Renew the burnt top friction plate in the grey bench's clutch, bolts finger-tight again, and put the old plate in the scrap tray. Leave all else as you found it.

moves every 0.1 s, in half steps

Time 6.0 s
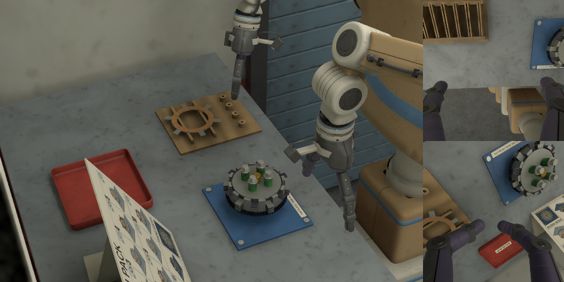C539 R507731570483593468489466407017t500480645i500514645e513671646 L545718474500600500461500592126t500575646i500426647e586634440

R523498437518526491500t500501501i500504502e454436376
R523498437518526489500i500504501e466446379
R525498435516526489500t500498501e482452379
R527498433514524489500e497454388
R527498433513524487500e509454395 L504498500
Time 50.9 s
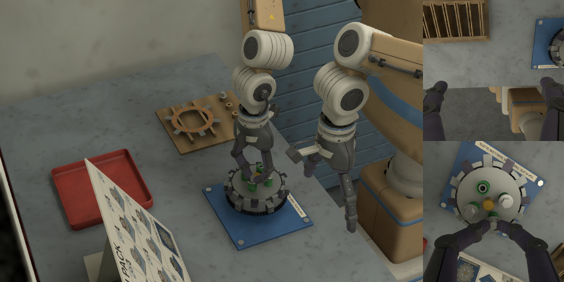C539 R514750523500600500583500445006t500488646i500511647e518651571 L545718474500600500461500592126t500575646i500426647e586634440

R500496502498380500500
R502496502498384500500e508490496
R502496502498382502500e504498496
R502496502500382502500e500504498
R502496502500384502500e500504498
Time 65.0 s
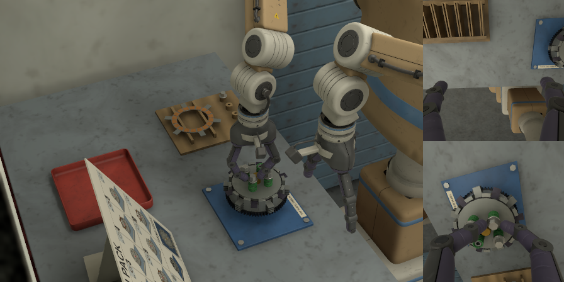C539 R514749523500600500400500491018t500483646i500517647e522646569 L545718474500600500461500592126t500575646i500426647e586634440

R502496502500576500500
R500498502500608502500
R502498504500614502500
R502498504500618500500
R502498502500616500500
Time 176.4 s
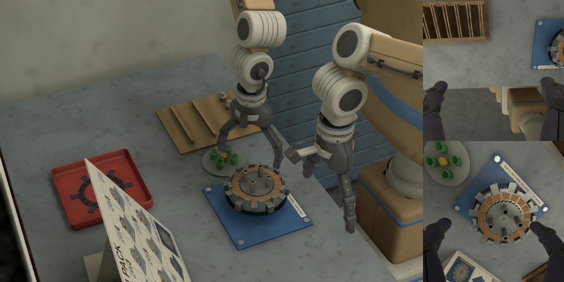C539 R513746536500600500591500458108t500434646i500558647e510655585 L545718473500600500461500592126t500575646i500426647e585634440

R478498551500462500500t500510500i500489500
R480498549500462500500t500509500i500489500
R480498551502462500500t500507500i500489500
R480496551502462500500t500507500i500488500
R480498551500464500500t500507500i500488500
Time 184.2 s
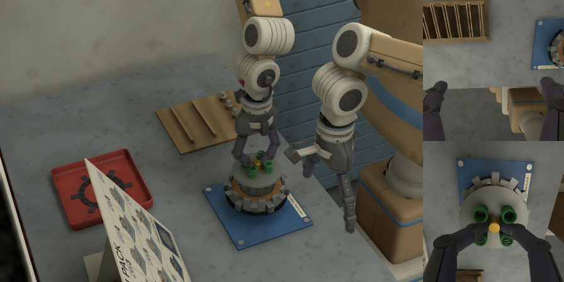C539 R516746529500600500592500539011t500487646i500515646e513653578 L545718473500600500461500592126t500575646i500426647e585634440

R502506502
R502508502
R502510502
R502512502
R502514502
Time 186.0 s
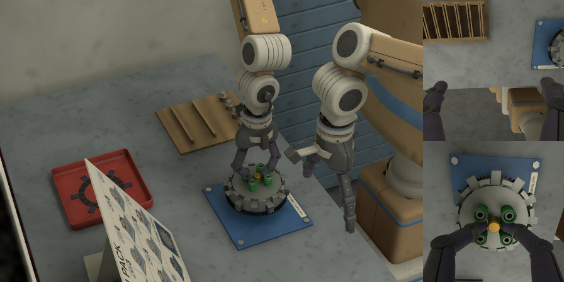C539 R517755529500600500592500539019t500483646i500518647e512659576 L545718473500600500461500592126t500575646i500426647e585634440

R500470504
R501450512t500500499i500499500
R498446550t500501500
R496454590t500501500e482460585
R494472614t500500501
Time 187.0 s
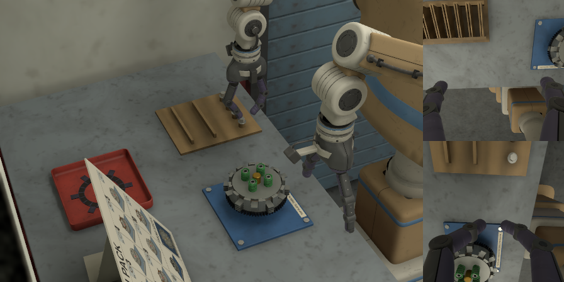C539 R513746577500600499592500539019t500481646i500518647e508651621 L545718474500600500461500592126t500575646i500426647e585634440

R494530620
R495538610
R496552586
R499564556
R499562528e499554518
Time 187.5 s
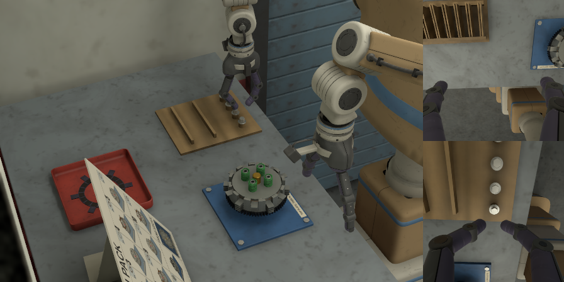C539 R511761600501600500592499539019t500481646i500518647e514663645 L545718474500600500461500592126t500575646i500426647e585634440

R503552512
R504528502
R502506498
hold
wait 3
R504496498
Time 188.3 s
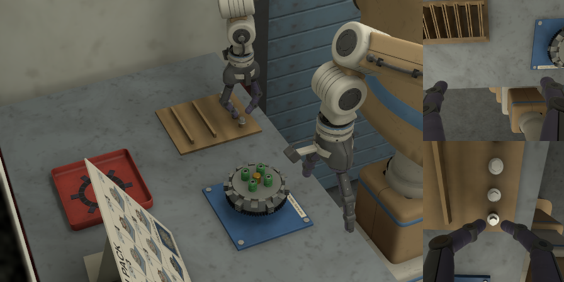C539 R511766600500600500592500539020t500481646i500518647e513669646 L545718474500600500461500592126t500575646i500426647e585634440

R504496496
hold
hold
hold
R504504498500502500500
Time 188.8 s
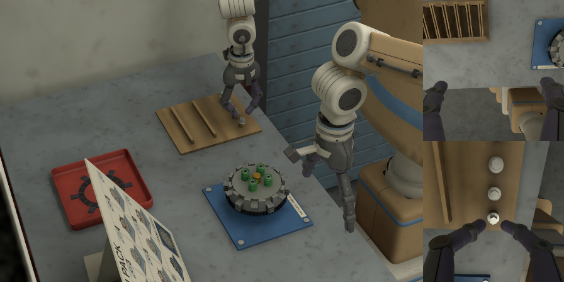C539 R511766600500600500592500539020t500481646i500518647e513669646 L545718474500600500461500592126t500575646i500426647e585634440

R504514498t500505500i500494500
R502516498500502502500
R502514500500504502500t500505500
R502508500t500505500i500494500
Rt500503500i500499500
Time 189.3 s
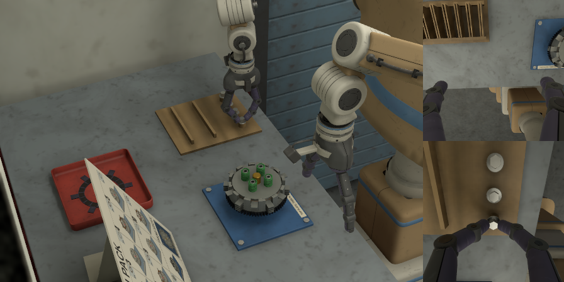C539 R511771600500600500593500537009t500487646i500513647e512671645 L545718474500600500461500592126t500575646i500426647e585634440

Rt500505498i500490496
R504496500t500511495i500481491
R504486500t500516492i500475487
R502474498
R502470498i500475487
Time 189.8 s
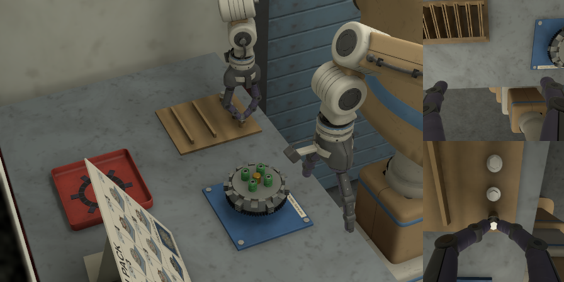C539 R511767600500600500593500537006t500489645i500511647e513670645 L545718474500600500461500592126t500575646i500426647e585634440

R502472498t500515493
R502482500
hold
hold
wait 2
R504470496500498500500
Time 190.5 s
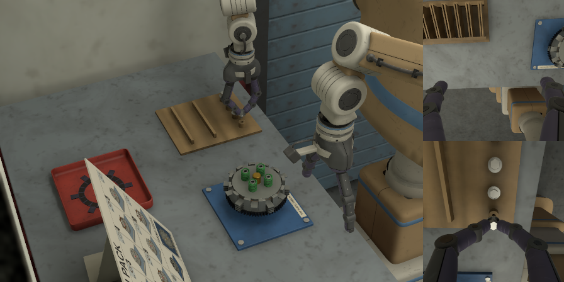C539 R511765600500600500593500537006t500489645i500511647e513668646 L545718474500600500461500592126t500575646i500426647e585634440

R504442490500490500500
R502424466500462500500
R501416440500430500500
R500432420502408500500
R502456410502396498500
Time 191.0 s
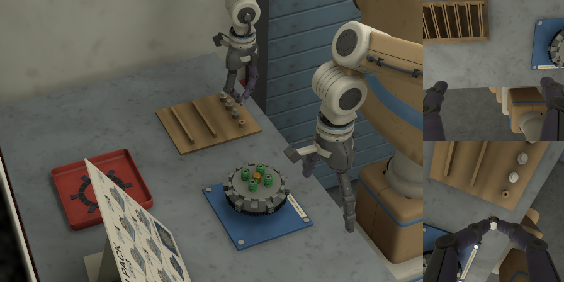C539 R511748591499600500573501569006t500489645i500511647e511657637 L545718474500600500461500592126t500575646i500426647e585634440

R501470408500394498500e480468409
R501472408498390500500e487468409
R501476408498390500500
R504482410498394500500
R502486410498392500500
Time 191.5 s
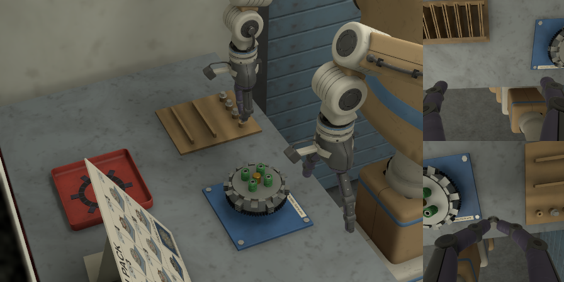C539 R511740563500600501468499595006t500489645i500511647e508649612 L545718474500600500461500592126t500575646i500426647e585634440

R502490410498392500500
R501496408498390500500e515488407
R501500408498390500500
R500504416498398500500
R500510426498408500500
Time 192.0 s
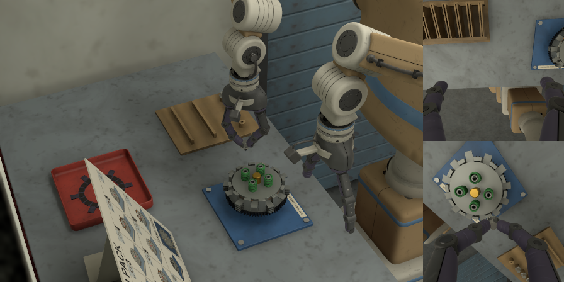C539 R511740538501600501403501523006t500489645i500511647e512647587 L545718473500600500461500592126t500575646i500426647e585634440

R500522454498440502500
R501530482498474502500
R502520498
R502504502498498500500
R502498504498500500500
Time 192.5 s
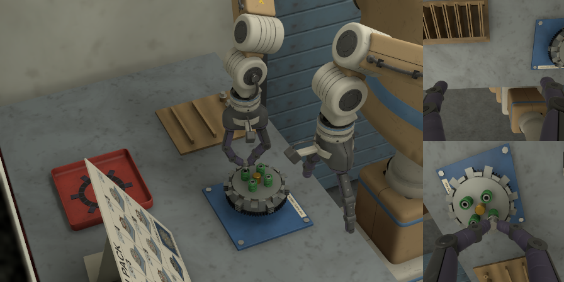C539 R511746531500600501400500494006t500489645i500511647e514650579 L545718473500600500461500592126t500575646i500426647e585634440

hold
R500498502
R500502504
R498506506
R500508504
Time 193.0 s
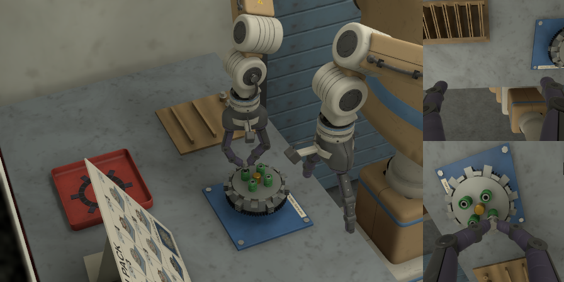C539 R510746531500600500400500495006t500489645i500511647e513650580 L545718473500600500461500592126t500575646i500426647e585634440

R502510502
R504508500
R506506500
hold
R504500500
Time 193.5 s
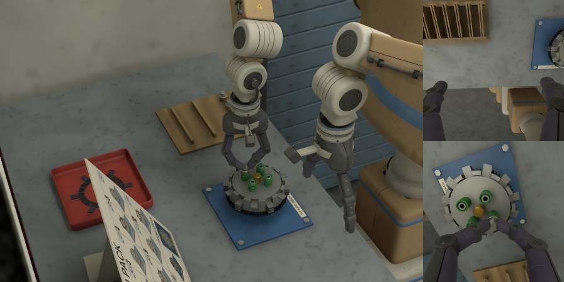C539 R510749531500600500400500495006t500488646i500511647e513652579 L545718473500600500461500592126t500575646i500426647e585634440

hold
hold
R504500500500550500500
R504500500500600500500
R504500500500618498500
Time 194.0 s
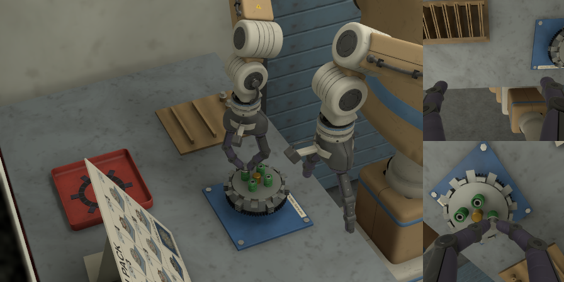C539 R510749531499600500405499530006t500488646i500511647e512654580 L545718473500600500461500592126t500575646i500426647e585634440

R504500500500620498500
R504500500500620500500
R504500498498618500500e496514500
R504500498498618500500e498508500
R504500498498620498500e500504498
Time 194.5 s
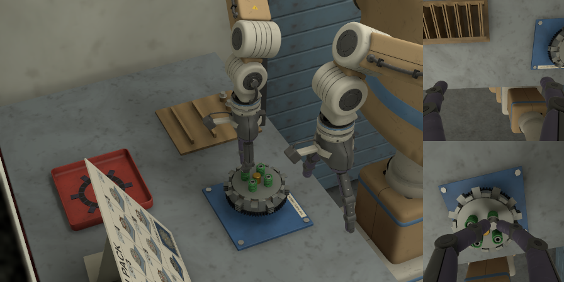C539 R510749531499600501497499600006t500488646i500511647e510658581 L545718474500600500461500592126t500575646i500426647e585634440

R504500498498620498500
R504500498500620500500e502500496
R504500498500620500500
R504500498498616500500e500504498
R502500498498618500500e500500500
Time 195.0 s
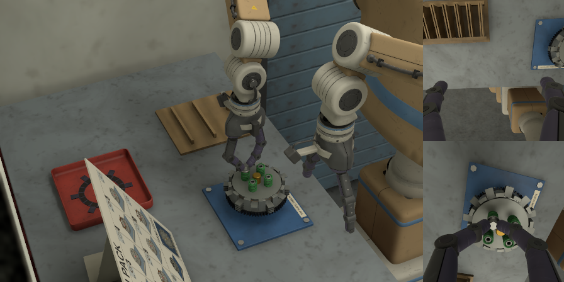C539 R511749532500600501583499555006t500488646i500511647e510658581 L545718474500600500461500592126t500575646i500426647e585634440

R502500498500618500500e502500496
R502500498500620502500
R502498498500620502500e500502498
R502500498498618502500e502496498
R502500498500618502500e500500500
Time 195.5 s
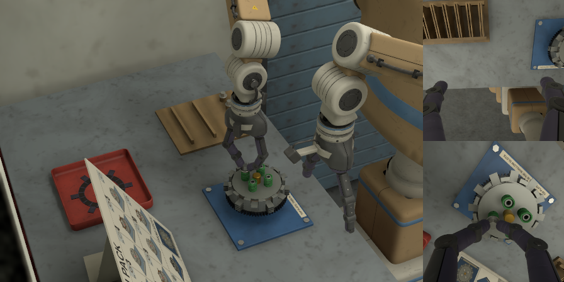C539 R511749531500600500580500440006t500488646i500511646e510658581 L545718473500600500461500592126t500575646i500426647e585634440

R502498498500618500500e500504498
R502498498500618500500e500504498
R502498500500618502500e502498498
R502498500500618502500e500502498
R502498500500618500500e500502498
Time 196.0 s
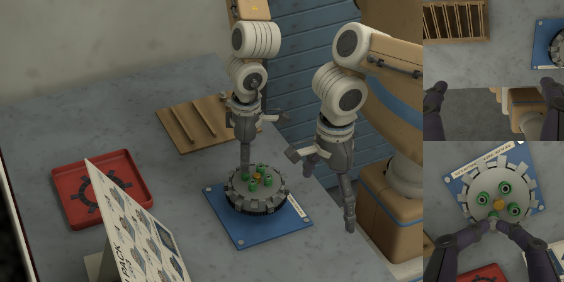C539 R511749531500600500480500402006t500487646i500510646e510658581 L545718473500600500461500592126t500575646i500426647e585634440

R502498500500618500500t500513495i500482492e500504498
R502498500500608500500t500504499i500494498
R502498500500600500500t500499500i500501500
R504498500500560500500t500497500i500503500
R504498500500520500500t500495499i500506500
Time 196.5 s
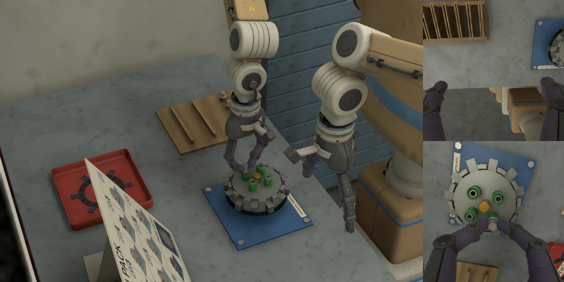C539 R511749531500600500416500446011t500485646i500512647e509661581 L545718473500600500461500592126t500575646i500426647e585634440

Rt500495500i500507500
Rt500497500i500505500
R502498504
Rt500501500
R502498502500474500500e504490496
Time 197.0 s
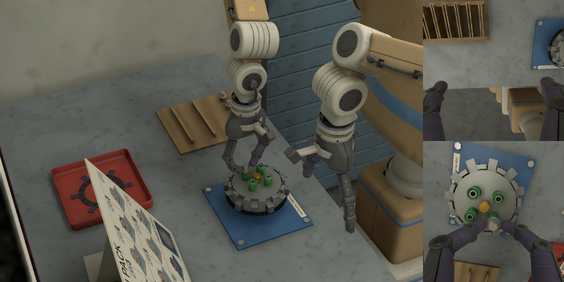C539 R511749531500600500417500444020t500481646i500518647e509661581 L545718473500600500461500592126t500575646i500426647e586634440

R502498502500426500500
R502496502500392500500
R502496502500384500500
R500496502498382500500e510478494
R502496502500382500500
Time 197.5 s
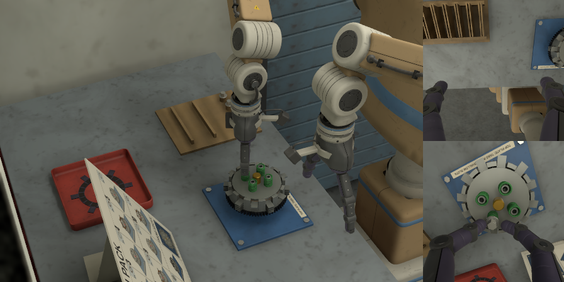C539 R511749531500600500504500400019t500482646i500518647e511656580 L545718473500600500461500592126t500575646i500426647e585634440

R502496502500382500500
R502496502500382498500e512480491
R502496502498380500500
R502496502498384500500e514478491
R502498502500384500500
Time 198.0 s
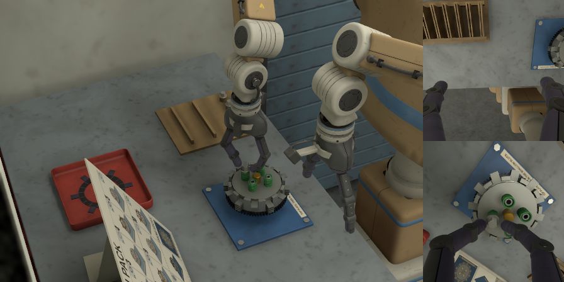C539 R511749531500600500592500460019t500482646i500518647e515649579 L545718473500600500461500592126t500575646i500426647e585634440

R502498502500384500500
R502498502500382500500
R502496502500382500500e508492494
R500496502498384500500e500500500
R500498502498384500500e496506502
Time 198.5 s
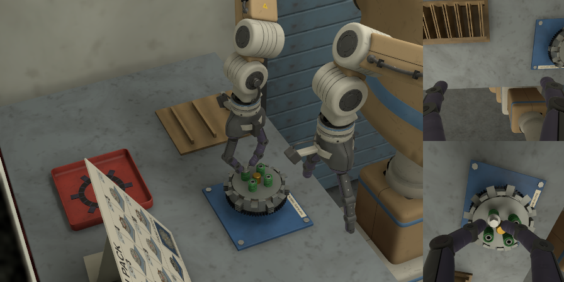C539 R511749531500600500575500566019t500482646i500518647e517646577 L545718473500600500461500592126t500575646i500426647e585634440

R502498502498384500500
R502498502500384500500e500502498
R502496502500382500500e496506500
R502498502498382500500e498504498
R500498502498382500500e498506498
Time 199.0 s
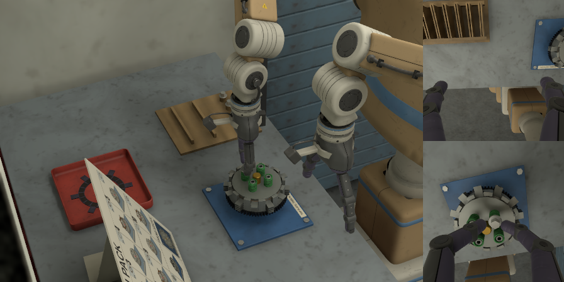C539 R511749531500600500474500596019t500482646i500518647e517646577 L545718473500600500461500592126t500575646i500426647e585634440

R500498502500382500500
R502498502500386500500t500505500i500495500e502500496
R504498502498384500500e496506500
R502500502498414500500t500506500i500495500
R500498502500458500500t500506500i500495500
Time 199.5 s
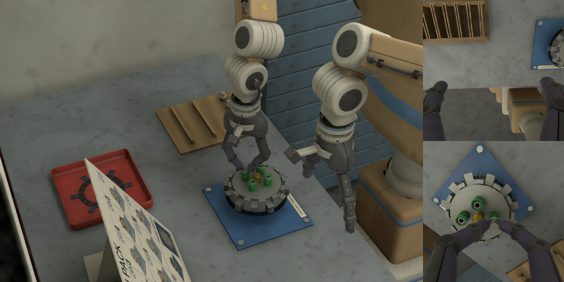C539 R511749531500600500407500536010t500487646i500514647e517646577 L545718473500600500461500592126t500575646i500426647e585634440

Rt500505500i500500499
R502498502t500503498i500495498
Rt500509495i500486494
R502498502500528500500t500514492i500477489
R502498502500574500500t500516492i500476488
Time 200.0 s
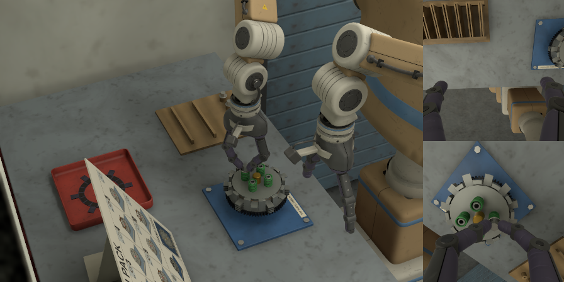C539 R511749531500600500414500550007t500490645i500513646e517646577 L545718473500600500461500592126t500575646i500426647e585634440

R502496502500606500500t500515493
R502496502500614500500
R504498502500618500500
R504498502500620500500
R506498502500618500500
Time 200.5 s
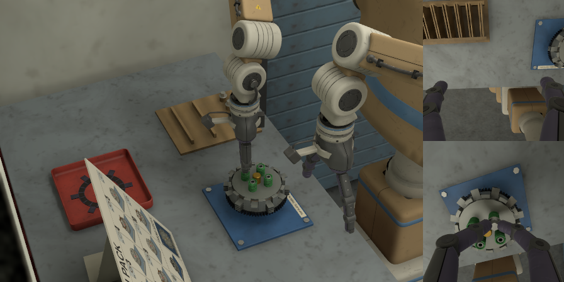C539 R510749531500600500505500600006t500490646i500513646e513653579 L545718473500600500461500592126t500575646i500426647e585634440

R506498502500616500500
R506498500500618500500
R506498500500616500500
R506498498500620500500e498510498
R506498498500616500500
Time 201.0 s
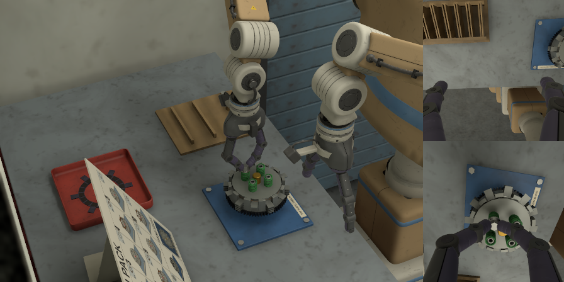C539 R510749532500600500593500538006t500489646i500512646e510658581 L545718474500600500461500592126t500575646i500426647e585634440

R506498498500618500500e502502496
R506498496500616500500
R504498496500618500500e502498496
R504498496498618500500i500479490
R504498496500616502500e502500496
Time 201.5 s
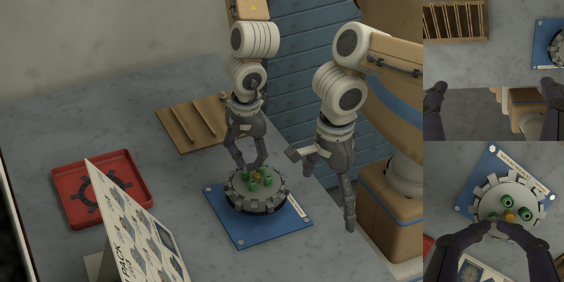C539 R511749532500600500575500434006t500489646i500511645e510659581 L545718474500600500461500592126t500575646i500426647e585634440

R502498496500620500500e504498494
R502498496500620500500e502500496
R502498496500618500500e500502498
R500498496500618500500e502500496
R500498498500618500500e500504498
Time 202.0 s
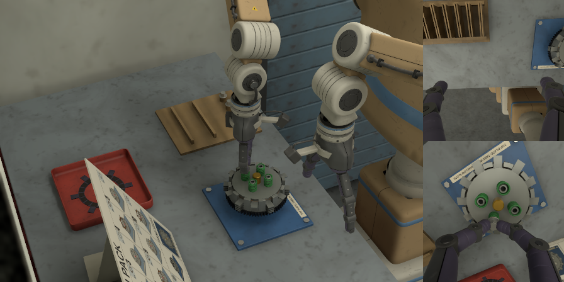C539 R511749531500600501483501401006t500488646i500511645e510658581 L545718474500600500461500592126t500575646i500426647e585634440

R500498498500614502500t500509496i500490496e500504498
R500498500500612502500t500501500i500500501
R500498500498586502500t500498500i500502500
R500498500498542500500t500496500i500504500
Ri500504499
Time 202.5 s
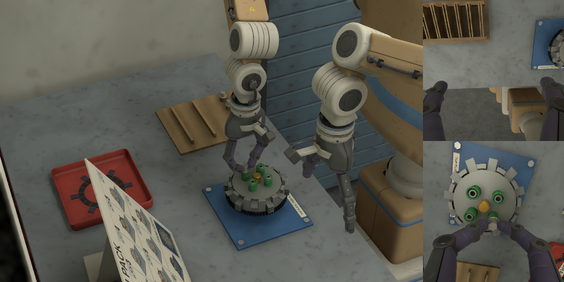C539 R511749531500600500416500446012t500485646i500514646e510661581 L545718473500600500461500592126t500575646i500426647e585634440

R504498502500500500500i500503500
R504498502i500501500
R502498502500472500500t500498500e504490496
R502496502500426500500i500501501
R502496502500394500500i500502501
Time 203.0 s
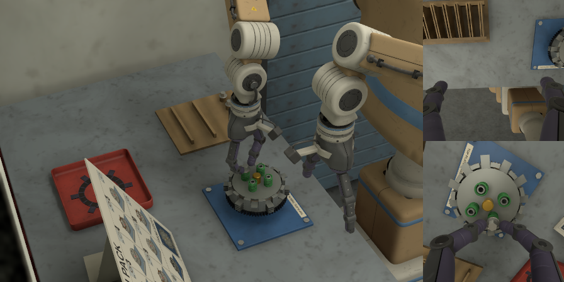C539 R511749531500600500441500419017t500482646i500516646e510659581 L545718473500600500461500592126t500575646i500426647e585634440

R502496502500382500500e510478494
R502496502498382500500
R502496502498384500500
R502496502500384500500e514474491
R500496502500384500500
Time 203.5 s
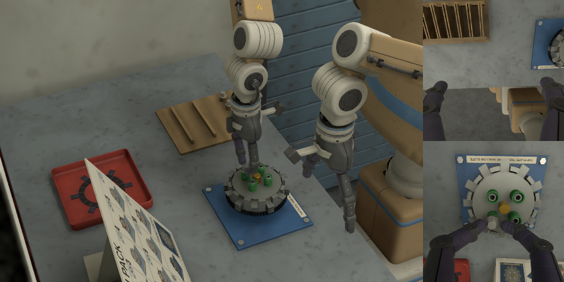C539 R511749531500600500536500407018t500482646i500517646e513653579 L545718473500600500461500592126t500575646i500426647e585634440

R502496502500382500500
R502498502500382500500
R502498502500380500500e515480489
R500496502498384500500
R502496502498382500500e506492496
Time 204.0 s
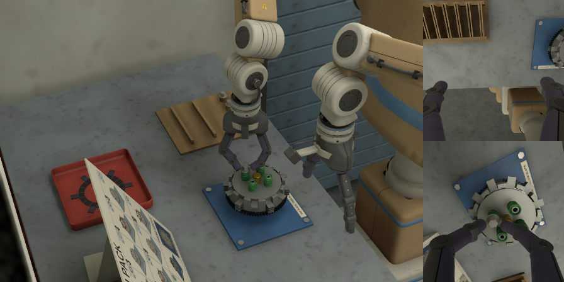C539 R511749531500600500600500493019t500482646i500517646e517647577 L545718473500600500461500592126t500575646i500426647e585634440

R502498502500382500500e498504498
R502498502500380500500
R502498502500382500500e502502496
R502498502498382500500e496506502
R502498502498384500500
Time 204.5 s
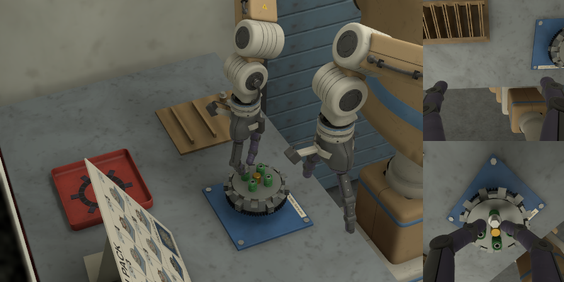C539 R511749531500600500540500592019t500482646i500517646e517647577 L545718473500600500461500592126t500575646i500426647e585634440

R502498502500384500500e500502498
R502496502500384500500e494510500
R500498502498380500500
R500498502498382500500e500500500
R502498502500382500500t500506500i500495500e498506500
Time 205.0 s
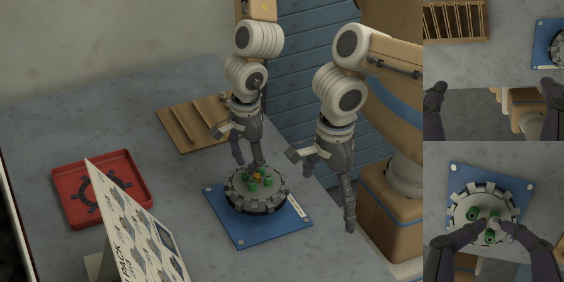C539 R511749531500600500435500576018t500482646i500517646e517646577 L545718473500600500461500592126t500575646i500426647e585634440

R502498502500382500500e500504498
R502498502500410500500t500506500
R502498502498456500500t500506500i500499500
Rt500503500
R502498502500500500500t500506497i500490496
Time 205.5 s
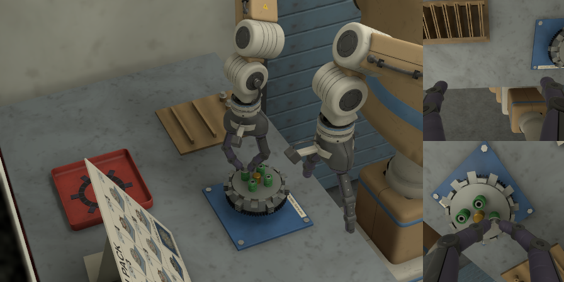C539 R511749531500600500405500532009t500489647i500515647e517646577 L545718473500600500461500592126t500575646i500426647e585634440

Rt500511494i500480491
Rt500515491i500474487
Rt500515492
Ri500476488
R502498506t500515493
hold
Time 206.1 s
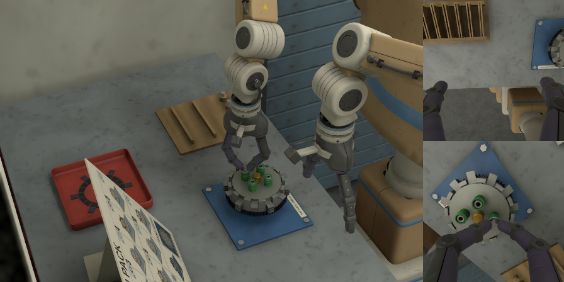C539 R511749531500600500405500533007t500490645i500513646e518646577 L545718473500600500461500592126t500575646i500426647e585634440

hold
hold
R502498506500550500500
R502498506500600500500
R502498506500616500500
R502498506500620498500
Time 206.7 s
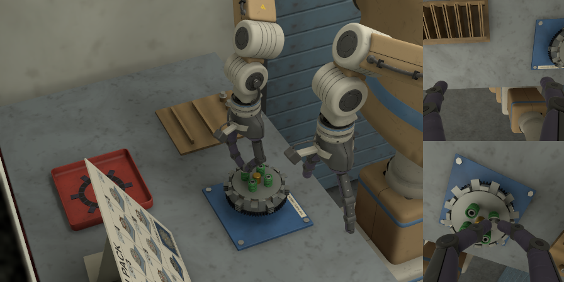C539 R511749531499600500439500580006t500489646i500513646e515649578 L545718473500600500461500592126t500575646i500426647e586634440

R504498504500620498500
R504500504500618500500
R504500504500618500500
R506500504500618498500e492522500
R506500502500618498500
